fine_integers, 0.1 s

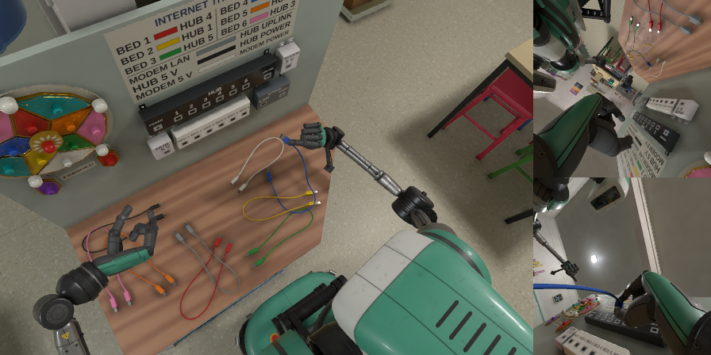R 558 -133 233, 40 90 17, -48 5 88, 0, tips 15 37 124, 16 57 126, 6 45 63, -11 43 56, -22 42 51. L 519 313 396, 81 -59 -2, 54 71 45, 17, tips 15 -24 124, 15 -69 125, 6 -44 75, -10 -40 66, -21 -39 59. Base. Camera 238 261 1099, 28 -29 -92, -55 -83 9
55778,-13292,23256,-438,16863,18029,0,1463,3654,12421,1577,5746,12597,649,4494,6281,-1052,4323,5573,-2203,4157,5103,51904,31286,39626,8383,13580,-1271,1688,1462,-2438,12446,1531,-6893,12531,631,-4358,7472,-1004,-3986,6644,-2141,-3938,5924,0,0,0

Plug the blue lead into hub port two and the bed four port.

56121,-13194,26379,-278,15629,20737,0,1863,6154,11321,2077,3146,11397,646,4503,6285,-1075,4357,5547,-2135,4078,5125,51886,31292,39630,8383,13573,-1278,1703,1474,-2426,12448,1509,-6920,12533,626,-4354,7476,-1013,-3994,6585,-2114,-3941,5922,-8,17,1
